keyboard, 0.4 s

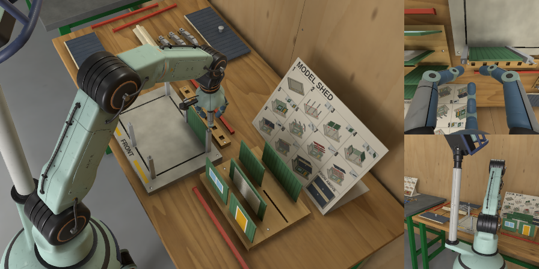R 31 1056 837, 3 100 3, 0 -3 100, 34, tips 0 -25 146, 22 12 146, -22 13 146. Base. Camera 1218, 0 81 59, 100 0 0

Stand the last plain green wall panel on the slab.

> d69 f3 s60
